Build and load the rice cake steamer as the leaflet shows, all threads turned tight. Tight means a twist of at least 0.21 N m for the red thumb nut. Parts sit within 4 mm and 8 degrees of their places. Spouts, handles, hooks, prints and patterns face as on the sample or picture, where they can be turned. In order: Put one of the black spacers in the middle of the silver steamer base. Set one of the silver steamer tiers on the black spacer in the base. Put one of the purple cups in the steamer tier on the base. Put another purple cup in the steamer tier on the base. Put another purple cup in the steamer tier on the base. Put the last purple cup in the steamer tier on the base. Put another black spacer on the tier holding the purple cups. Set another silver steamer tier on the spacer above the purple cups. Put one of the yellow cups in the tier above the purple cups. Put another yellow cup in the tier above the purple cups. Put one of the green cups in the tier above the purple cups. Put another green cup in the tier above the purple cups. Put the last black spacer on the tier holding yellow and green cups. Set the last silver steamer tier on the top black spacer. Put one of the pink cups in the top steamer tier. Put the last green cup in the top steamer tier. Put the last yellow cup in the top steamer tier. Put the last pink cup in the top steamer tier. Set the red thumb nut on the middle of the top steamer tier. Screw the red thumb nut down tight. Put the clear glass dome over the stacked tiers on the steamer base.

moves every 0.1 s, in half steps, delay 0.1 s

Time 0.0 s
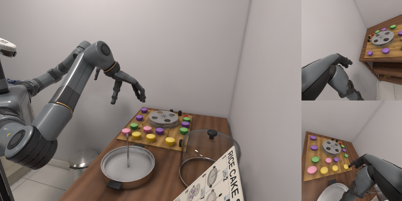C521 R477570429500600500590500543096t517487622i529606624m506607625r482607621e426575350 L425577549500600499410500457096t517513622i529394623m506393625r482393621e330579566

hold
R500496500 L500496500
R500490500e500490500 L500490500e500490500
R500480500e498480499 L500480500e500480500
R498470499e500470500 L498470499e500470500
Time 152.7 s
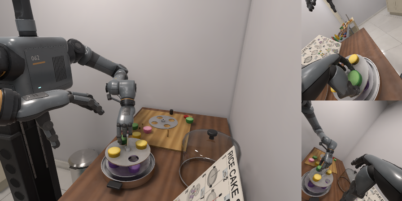C521 R455557350535587536560450562096t517487622i529606623m506607625r482607621e355577335 L472612419500600498498502600028t517485623i526427625m506455563r486457556e452564531

L500506500
hold
hold
Lt501492499i499508499
Lt501497500i500503500
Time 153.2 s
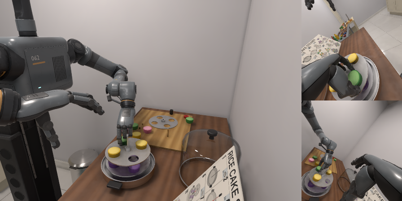C521 R455557350535587536560450562096t517487622i529606623m506607625r482607621e355577335 L472613419500600498498502600028t517485623i526427625m506455563r486457556e452564531

Lt500501500i500499500
Lt500502500
Lt500502500i500498500
Lt500502500i500498500
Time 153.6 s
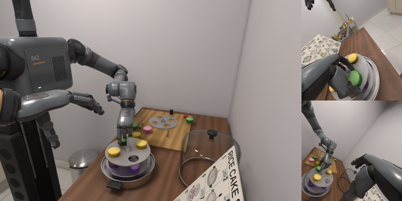C521 R455557350535587536560450562096t517487622i529606623m506607625r482607621e355577335 L472613419500600498498502600031t517488623i526425625m506455563r486457556e452564531

Lt500505500i501493500m500500502r500501502
Li501493500m500501506r500501505
Lt500502500m500502507r500501505
Li500497500m500501507r500501505
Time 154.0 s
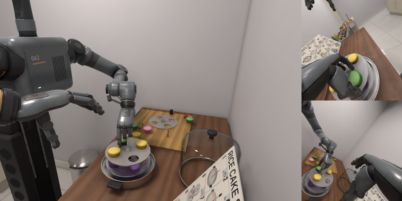C521 R455557350535587536560450562096t517487622i529606623m506607625r482607621e355577335 L472613419500600498498502600038t517492624i527418625m506456569r487458561e452564531

Lm500500505r500501505
Lm500499504r500501504
Lr500501503
hold
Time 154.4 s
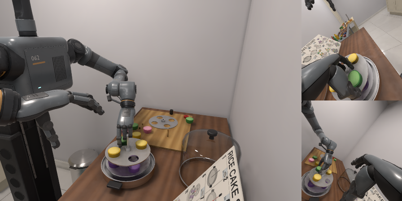C521 R455557350535587536560450562096t517487622i529606623m506607625r482607621e355577335 L472613419500600498498502600039t517492624i527416625m506456574r487460566e452564531

L500498500r500500501
L503478503
L509456508500498500500
L526450525500492500500
L544456544500486500500
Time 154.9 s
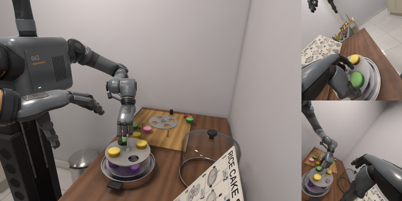C521 R455557350535586536560450562096t517487622i529606623m506607625r482607621e355577335 L474607420500600498497502600039t517492624i527416625m506456575r487460567e453561533

L563480561500482500500
L573502572500480500500
L576512574500478500500
L576516574500476500500
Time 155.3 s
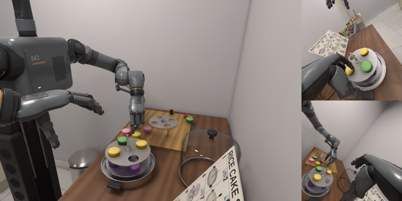C521 R455557350535586536560450562096t517487622i529606623m506607625r482607621e355577335 L486603432500600498485502599039t517492624i527416625m506456575r487460567e450556540

L574516573501478498500
L574514573501478498500
L576514574500478500500
L576516574500478500500
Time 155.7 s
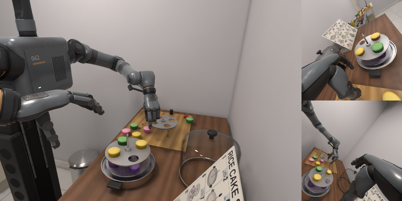C521 R455557350535586536560450562096t517487622i529606623m506607625r482607621e355577335 L505607450501600498466502594039t517492624i527416625m506456575r487460567e445552547

L576516574501478498500
L576516574501478498500
L574514573500478500500
L575514572500476500500
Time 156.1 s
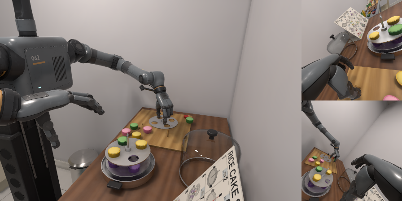C521 R455557350535587536560450562096t517487622i529606623m506607625r482607621e355577335 L522610466501600499451502587039t517492624i527416625m506456575r487460567e445551548

L575514572501476498500
L574514573501478498500
L576514574500478500500
L576514574500478500500
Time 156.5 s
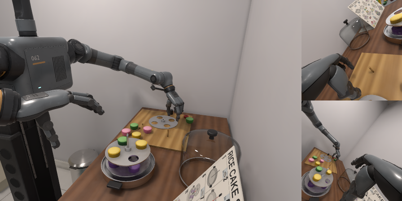C521 R455557350535587536560450562096t517487622i529606623m506607625r482607621e355577335 L539614482501600499436501577039t517492624i527416625m506456575r487460567e448552545

L574514573501478498500
L574514573501478498500
L574514573501478498500
L572514569501478498500
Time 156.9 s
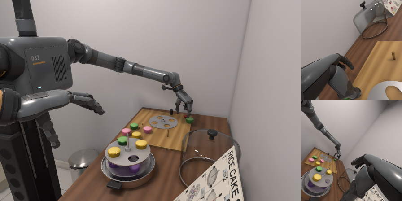C521 R455557350535587536560450562096t517487622i529606623m506607625r482607621e355577335 L553617496500600498426501567039t517492624i527416625m506456575r487460567e452553539

L556512554501482498500
L539508537501488498500
L520502520501494498500
L506500505
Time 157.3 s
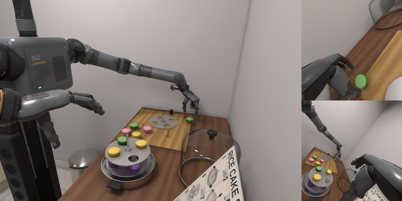C521 R455557350535587536560450562096t517487622i529606623m506607625r482607621e355577335 L567619509501600499417501556039t517492624i527416625m506456575r487460567e461553527

hold
L500500500
hold
hold
L494514495
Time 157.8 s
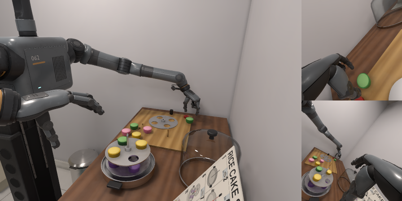C521 R455557350535587536560450562096t517487622i529606623m506607625r482607621e355577335 L567619509501600499417501556039t517492624i527416625m506456575r487460567e461553527

L488530489
L488540489
L492542493
L497536497
